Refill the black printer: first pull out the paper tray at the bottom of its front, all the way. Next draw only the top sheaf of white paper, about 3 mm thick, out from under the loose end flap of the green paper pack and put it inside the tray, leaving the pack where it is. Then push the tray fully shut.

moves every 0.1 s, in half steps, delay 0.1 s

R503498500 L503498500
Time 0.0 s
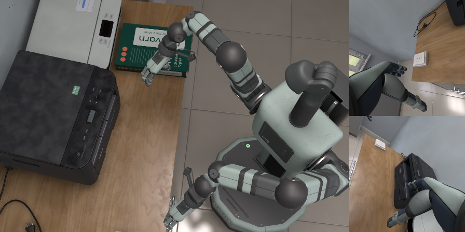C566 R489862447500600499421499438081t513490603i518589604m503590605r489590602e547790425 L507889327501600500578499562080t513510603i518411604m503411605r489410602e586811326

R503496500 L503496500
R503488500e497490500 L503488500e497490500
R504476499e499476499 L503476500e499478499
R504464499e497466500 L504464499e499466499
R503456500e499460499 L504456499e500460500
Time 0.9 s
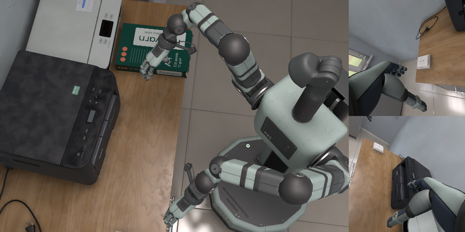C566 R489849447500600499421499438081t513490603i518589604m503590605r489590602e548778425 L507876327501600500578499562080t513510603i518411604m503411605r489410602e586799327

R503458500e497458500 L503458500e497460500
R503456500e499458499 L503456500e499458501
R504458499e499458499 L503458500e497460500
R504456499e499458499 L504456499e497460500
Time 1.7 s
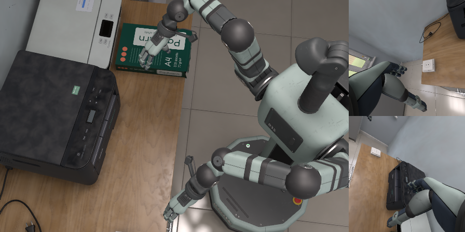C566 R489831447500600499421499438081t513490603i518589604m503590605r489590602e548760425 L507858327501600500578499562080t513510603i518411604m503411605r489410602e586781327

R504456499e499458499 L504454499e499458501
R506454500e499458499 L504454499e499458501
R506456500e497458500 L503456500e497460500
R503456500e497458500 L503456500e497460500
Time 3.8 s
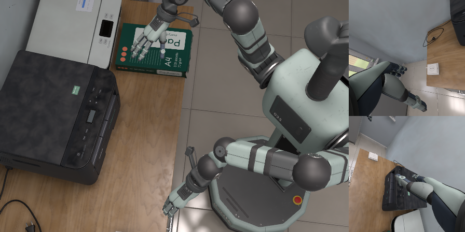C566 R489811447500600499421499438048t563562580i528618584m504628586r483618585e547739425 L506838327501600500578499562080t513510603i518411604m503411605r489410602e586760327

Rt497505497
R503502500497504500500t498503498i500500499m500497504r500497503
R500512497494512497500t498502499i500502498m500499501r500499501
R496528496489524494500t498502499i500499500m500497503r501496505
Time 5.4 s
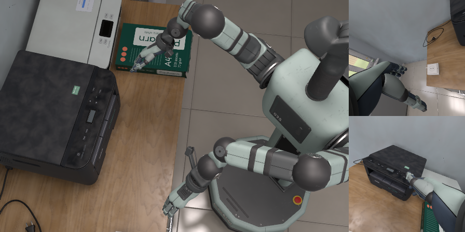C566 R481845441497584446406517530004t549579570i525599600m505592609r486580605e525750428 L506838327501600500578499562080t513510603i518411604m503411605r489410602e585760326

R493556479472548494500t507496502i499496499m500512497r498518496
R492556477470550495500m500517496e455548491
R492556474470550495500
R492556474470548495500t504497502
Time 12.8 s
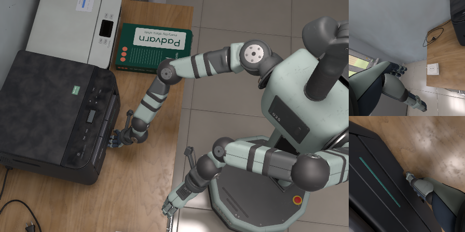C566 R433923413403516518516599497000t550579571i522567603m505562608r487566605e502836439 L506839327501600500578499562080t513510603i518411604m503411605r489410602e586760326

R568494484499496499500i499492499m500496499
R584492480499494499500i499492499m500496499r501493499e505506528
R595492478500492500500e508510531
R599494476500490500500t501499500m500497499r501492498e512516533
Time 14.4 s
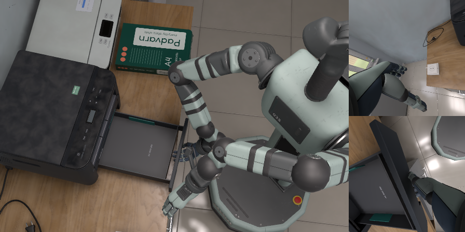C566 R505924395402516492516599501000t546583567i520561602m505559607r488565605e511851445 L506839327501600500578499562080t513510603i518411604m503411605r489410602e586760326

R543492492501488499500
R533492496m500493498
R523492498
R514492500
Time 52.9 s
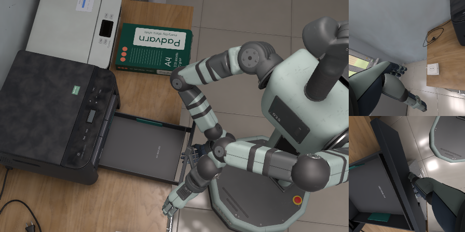C566 R513925393402516488515599502000t545582568i520558601m505556606r488564604e513854441 L506838327501600500578499562080t513510603i518411604m503411605r489410602e586760326

R523526500500496494500t507495503i503526501m500530502r497521500
R527526502500498494500t508495503i503525499m500530499r497525498
R541522505502498490500t508495502i503520497m500525496r497520496
R551518512503498486500t504497501m500515496
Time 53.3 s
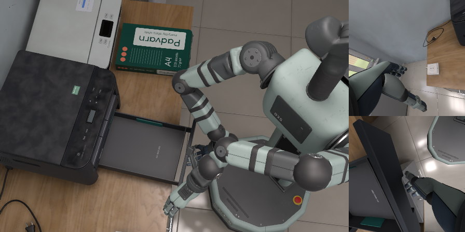C566 R518929393403518486518598503000t554577571i523582603m505585610r486582604e514856438 L507838327501600500578499562080t513510603i518411604m503411605r489410602e585760327

R550512538505496479500i501506498
R543508564506494472500r500502500
R535506583509494466500
R531506590509494466500
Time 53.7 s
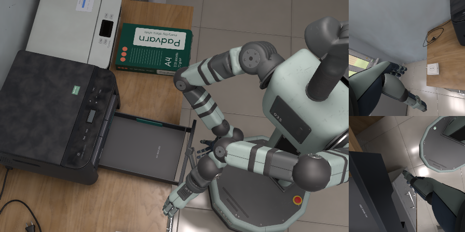C566 R527933401407533484532594506010t558574572i525594600m505600606r484594601e515856444 L506838327501600500578499562080t513510603i518411604m503411605r489410602e585760327

R525504598508496470500e472444549
R521500602505500476500e466436525
R518498605505502482500e469442511
R514496603503504486500i500502499m500503499r500502499e476454507
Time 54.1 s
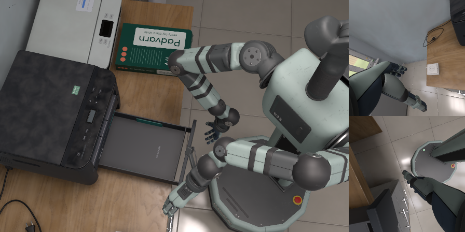C566 R532935421417553484552585512010t558574572i525594600m505600606r484594601e509845454 L506838327501600500578499562080t513510603i518411604m503411605r489410602e585760327

R514498606502504490500i500503499m500504499r500503499e483474497
R512500608500504494500i500501500m500502500r500501499e497498494
R511504609i501504498m500505498r499505498e511520503
R511504612499502504500i500502499m500502499r500502499e525536523
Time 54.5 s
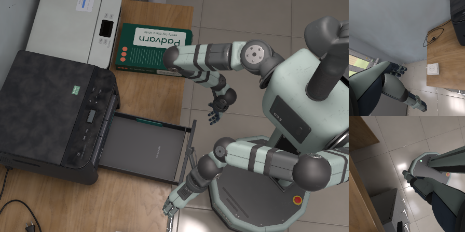C566 R535935443421560486559580513013t558574572i525596599m505603605r484597600e506840453 L506838327501600500578499562080t513510603i518411604m503411605r489410602e585760326

R511506612498500507500i501506497m500506496r499506497
R511506612497500508500i500502499m500502499r500502499
R512508611497500508500i501507496m500508496r499507496e545518570
R512508611498502507500i500501500m500501500r500501499e549500586
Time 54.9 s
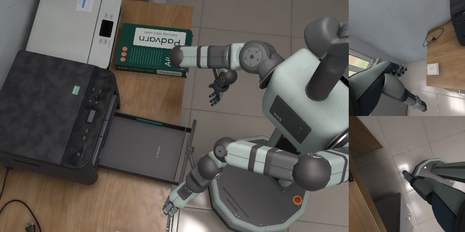C566 R536937466419557486556582511018t558574572i526601597m505608602r484601598e513847460 L506838327501600500578499562080t513510603i518411604m503411605r489410602e586760326

R511510612500504508500i501506496m500506496r499506496e550498577
R507512610498508510500i500502499m500501499r500502499
R505514609497510511500i501506496m500506496r499506496
R502516606497512511500i501507495m500508494r499507495
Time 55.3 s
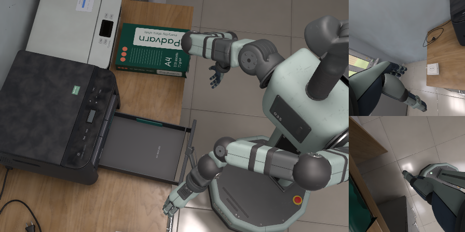C566 R537939487416553487552585510022t558574572i526605594m505613600r483606595e523849476 L506838327501600500578499562080t513510603i518411604m503411605r489410602e586760326

R503516589498512510500i501509493m500511492r499510492
R503512569498510507500i501509492m500511490r499510491
R502506540i501508491m500509491r499509491
R501500516501504501500i501505494
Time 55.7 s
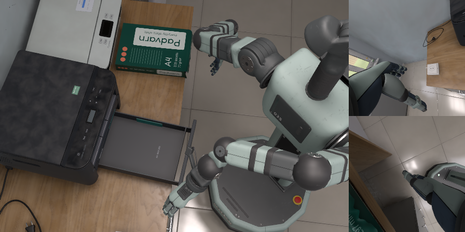C566 R537943510411546493546589503034t558574572i528616587m505624591r482617587e534853482 L506838327501600500578499562080t513510603i518411604m503411605r489410602e586760326

hold
hold
hold
hold
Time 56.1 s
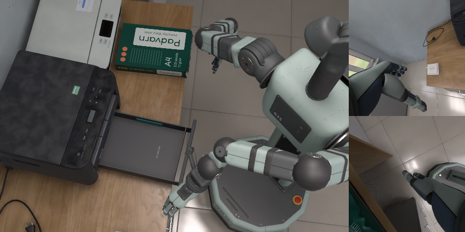C566 R537943512411545495545589502039t558574572i528621581m505630585r481622581e535853482 L506838327501600500578499562080t513510603i518411604m503411605r489410602e585761326

R503500500
R504502501
hold
hold
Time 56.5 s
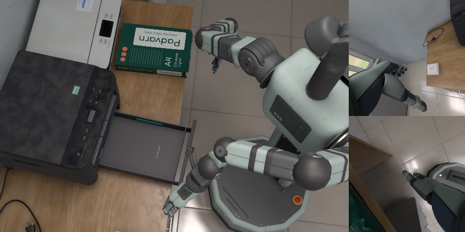C566 R537943512411545495545589502039t558574572i529621581m505630585r481622581e535853482 L506838327501600500578499562080t513510603i518411604m503411605r489410602e585760326

hold
Rt502496503i499498503m500499501
Rt504476516i496490511m499495505r501497503
Rt491448529i492481517m499479515r503490510
Rt462428528i491474518m499467517r506483514
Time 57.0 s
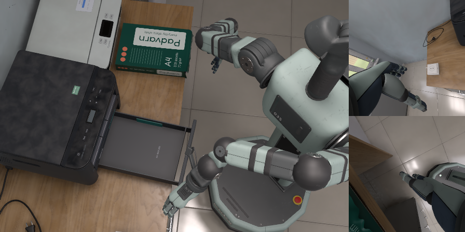C566 R538943512411545495545589502047t562561582i526615587m504626589r482620583e536854482 L506838327501600500578499562080t513510603i518411604m503411605r489410602e585760326

Rt457439516i493481512m499468513r507476516
Rt466463504i497486507r505483510
Rt484482497i499493503r503485506
Rt493492498
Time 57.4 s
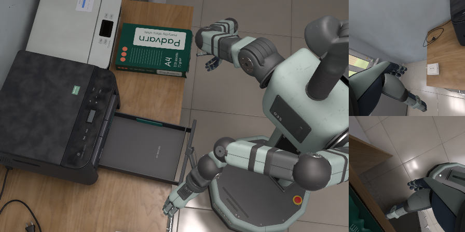C566 R538943512411545495545589502081t522497605i518593603m503593605r488598599e535854482 L506838327501600500578499562080t513510603i518411604m503411605r489410602e585760326

Rt494497499m500499500
hold
hold
R496504501t499503501i500497501m500496500r500496500
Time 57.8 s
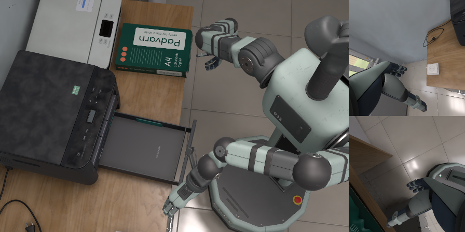C566 R538943512411545495545589502081t513490603i518589604m503590605r490590602e535854482 L506838327501600500578499562080t513510603i518411604m503411605r489410602e585760326

R489510505t500504501i500494502m500498500
R481510507t500514503i499489503m500495501
R476508507t500501500i500499500m500498500
R472506505
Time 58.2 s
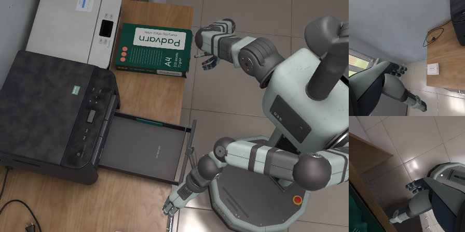C566 R535945513411545495545589502073t513498605i517581606m503586605r490586602e535853482 L506838327501600500578499562080t513510603i518411604m503411605r489410602e585760326

R470502504t500497499i500503499m500499500r500498500
R474492502500500497500t500502500i500499500
R480484502501498496500t500502500m500498500r500497500
R491472503502498493500i500499500m500500499r500497500
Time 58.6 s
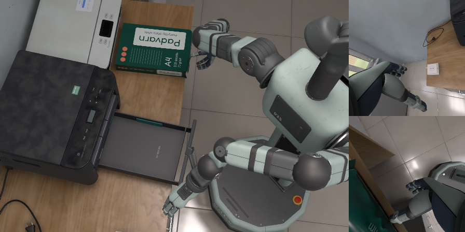C566 R528945514411546495546589502075t513496605i518583605m503585605r490585602e532851482 L506838327501600500578499562080t513510603i518411604m503411605r489410602e585760326

R500464503500496489500t500508501i500496501m500497500r500494500
R503460503502496487500t500501500i500499500m500499500r500498500
R501460501502496487500t500504500i500497500m500495501r500496500
R501458501500496489500i500498499m500495500r500497500
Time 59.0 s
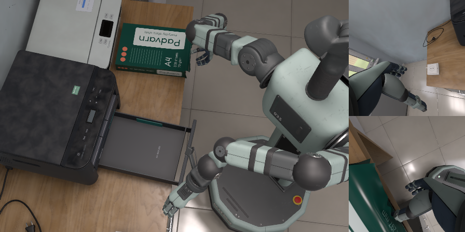C566 R527938514416553493553585505069t513500605i518581606m503583605r490580602e526844483 L506838327501600500578499562080t513510603i518411604m503411605r489410602e586760326

R501460501500496489500t500503500i500497500m500495500r500495500
R501464501500494489500t500503500i500496500m500495500r500496501
R499468501500494489500t500503500i500495500m500495500r500495501e480460500
R493476501502496490500t500503500m500495500r500496500
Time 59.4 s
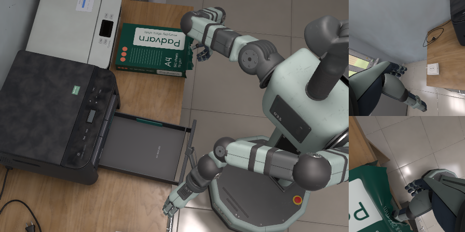C566 R527932514420559491559580507062t513503605i517577606m504577605r490576602e522833485 L506838327501600500578499562080t513510603i518411604m503411605r489410602e586760326

R487486501502496493500t500503500i500496500m500495500r500495500
R486490503500494494500t500503500i500496500m500495500r500496500
R486492503500494494500t500503500i500496500m500495500r500495500
R486492503502496493500t500503500i500496500m500495500
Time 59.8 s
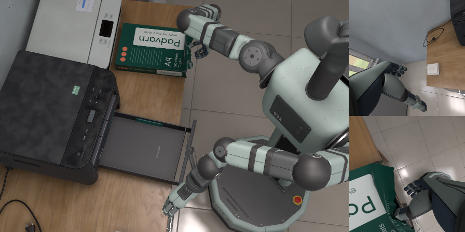C566 R524928515425565488564576510051t513507605i517571605m504570605r490570602e518828484 L506838327501600500578499562080t513510603i518411604m503411605r489410602e585760326

R486492503502496493500t500503500i500495500
R490498501501496496500t500503500
R493504501t500504500
R497510500t501507499i500496499m500497499r500497500
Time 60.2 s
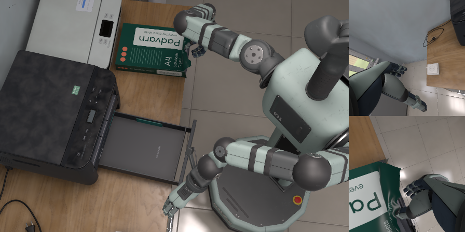C566 R522928515428568486567573513044t512510605i517566605m504566605r490567602e515827481 L506838327501600500578499562080t513510603i518411604m503411605r489410602e585760326

R500512500t501516498i500491499m500494499r500493500
R500512500t501502500i500501500m500501500r499500500
R503510500m500502500r500502500
R501510499
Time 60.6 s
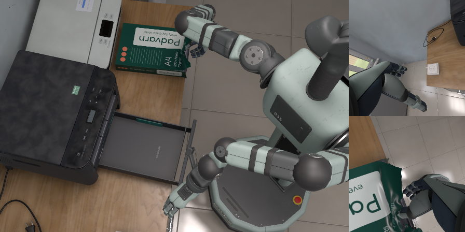C566 R522929515428568486566574513039t512511604i517562605m504564605r489564602e516828481 L507838327501600500578499562080t513510603i518411604m503411605r489410602e585760326

Rt501504500m500501500
Rt502506500
Rt502507500
Rt502508500
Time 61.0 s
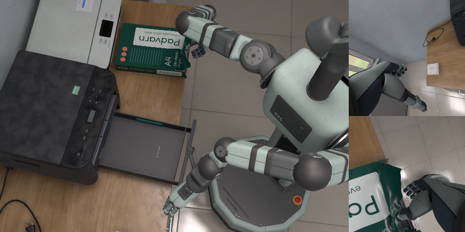C566 R522930515427567486566574513045t511508604i517566605m504565605r490566602e517828482 L507838327501600500579499562080t513510603i518411604m503411605r489410602e585760326

Rt503509500
Rt503510500
Rt503511500
Rt502504500i500499500m500499500r500499500
R497500497499498499500t502510500i500495500m500498500r500496500
R497496497499498501500t501501500i500499500m500499500r500499500
R499490496499496504500t501508500i500497500m500498500r500497500
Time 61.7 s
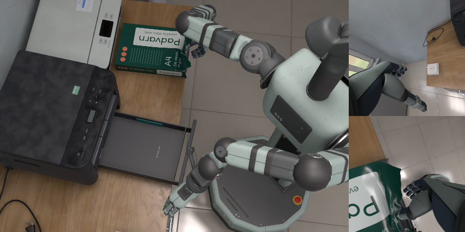C566 R522929515427567486566574513042t512510604i517564605m504565605r490565602e517828482 L507838327501600500578499562080t513510603i518411604m503411605r489410602e585760326

R500484494500496506500t502519497i500491498m500495499r500495500
R503480494498496507500t500502500i500498500m500498500r500498500
R506482494498498507500t500500501i500499500m500497500r500498500
R506486494497498508500t499498501m500501501r500498500
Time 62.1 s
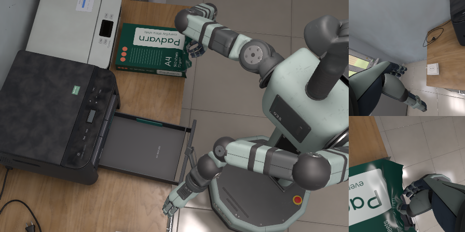C566 R521927514425564483563577514024t513522603i517558604m504561604r490560602e517826483 L506838327501600500578499562080t513510603i518411604m503411605r489410602e586760326

R506490492498498510500t501511498i500495499m500498500r500495500
R506492492498500510500t500502500i500498501r500497500
R506492492498500510500t500503500i500497500m500495500r500497500
R506490492498500510500i500498501
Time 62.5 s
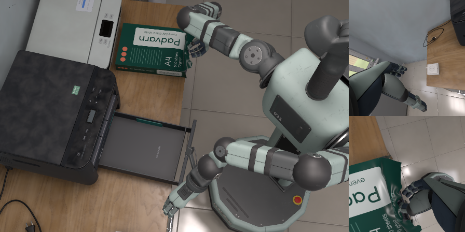C566 R522924513421559482558581514021t513524604i517557605m504560605r490557602e518826485 L506838327501600500578499562080t513510603i518411604m503411605r489410602e586760326

R506492492496500510500t500502500i500497500m500496500r500498500
R503492494496500510500t500505499i500497499m500499500r500496500
R500494497498500510500t501515496i500491498m500496499r500495500
R499496499498500510500t500501500i500499500m500498500r500499500
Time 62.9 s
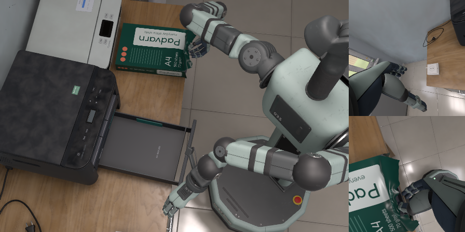C566 R522923512417553481552585512017t513525604i517554605m504555605r490554602e521826488 L506838327501600500578499562080t513510603i518411604m503411605r489410602e586760326

R497496500497500508500t500504499i500498500r500498500
R497496500498500507500t501511496i500493498m500495499r500496500
R497498500500500506500t500497501i500501500m500501500r500501500e506500506
Rt499492502i500504501m500500501e506498506
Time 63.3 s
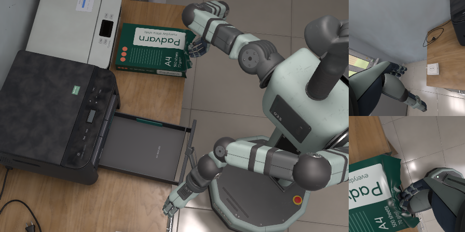C566 R521922512415548480547588510008t513531603i517550605m504553605r490552602e523827489 L506838327501600500578499562080t513510603i518411604m503411605r489410602e586760326

hold
hold
Rt500498501
hold
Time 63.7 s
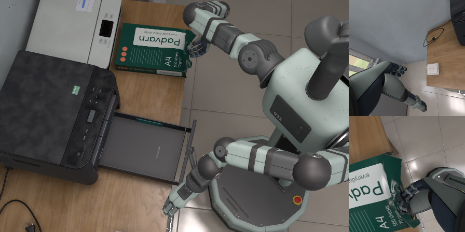C566 R521922512414547480545588511014t512526604i517552605m504553606r490553602e524827489 L506838327501600500578499562080t513510603i518411604m503411605r489410602e586760326

hold
R500500500
R497500503
R497500503
R497500503
hold
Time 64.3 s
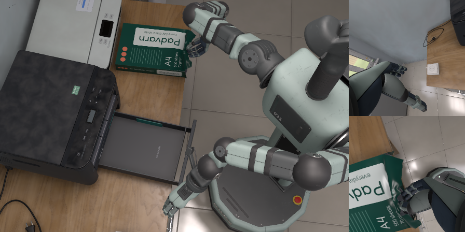C566 R520922512414547480545588511014t513526605i517552605m504552606r490553602e523827489 L506838327501600500578499562080t513510603i518411604m503411605r489410602e586760326

hold
hold
hold
R500494500500500503500
R500490500498500507500e507498507
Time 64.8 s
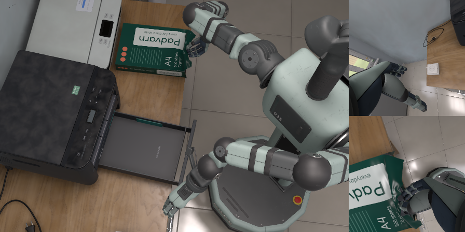C566 R520922512414547480545588511014t513526605i517552605m504552606r490553602e523827489 L506838327501600500578499562080t513510603i518411604m503411605r489410602e585760326

R497488500497500508500e508496509
R493486501497498508500i501500501e507496507
R490486501498498510500e506494506
R486488503498500510500t500499500i501502501m500502500r500502500e507494507
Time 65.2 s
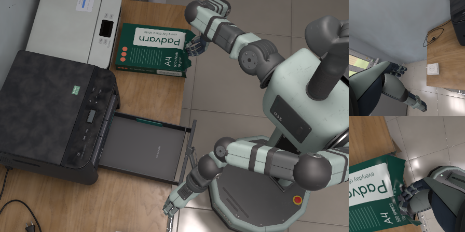C566 R519920512412542479541591509014t513526605i517552605m504552606r490553602e525826491 L507838327501600500578499562080t513510603i518411604m503411605r489410602e586761326

R484490501498500507500t500498500e507494507
R487490501499500504500t500499500m500501500r500501500e503488506
R490492501500500503500t500495500i500507500m500503500r500503500e501488504
R494492500t500497500i500504500m500500499r499500500e501488504
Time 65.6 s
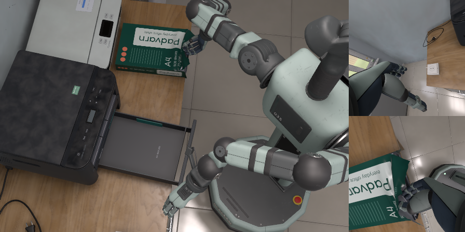C566 R516917513410538479537593508015t513526604i518553606m504554606r490555602e526824492 L506838327501600500578499562080t513510603i518411604m503411605r489410602e585760326

R496492499t500494500i500507500m500503500r500503500e501486504
R496492499t500496500i500504500m500501500r500501500
R494492500t500492500i500507499m500505500r500504500
Rt500491500i500506499r500504500
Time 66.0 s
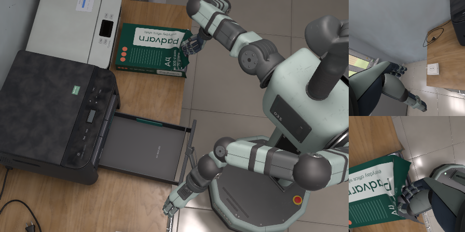C566 R515916513410538479537593509023t512522604i518559605m504556605r490557602e527821493 L506838327501600500578499562080t513510603i518411604m503411605r489410602e585760326

R497496500
Rt501494500m500502500
Ri501502501
Rt501496501
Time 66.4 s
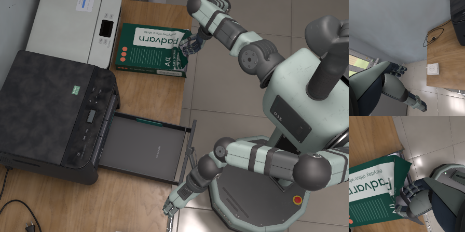C566 R514915513410538479537593509033t513516604i518563605m504560605r490561602e527820494 L507838327501600500578499562080t513510603i518411604m503411605r489410602e585760326

Rt500497501i501501501
Rt500498501i501501501
Rt500498500i500502500r500499500
R501500499507504502500t500503500i500497500m500498500
R501500496517508500500t500506499m500499500r500496500
R502502493527512499500t500500501i500501500r500499500
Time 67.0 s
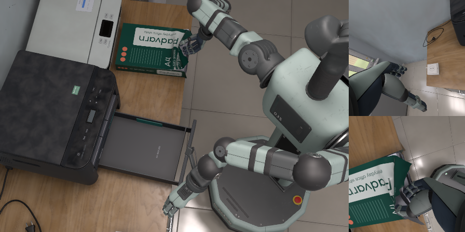C566 R514916513409538482536592511030t513517604i517561605m504560605r490560602e527819494 L506838327501600500578499562080t513510603i518411604m503411605r489410602e585760326

R504504490531516498500t500501500i500499500m500497500r500498500
R503504489531518498500i500498500m500499500r500499500
R500504492528522500500t501512497i500493499m500497499r500496500
R499502493523528506500t500501500i501500500m500499500r500499500
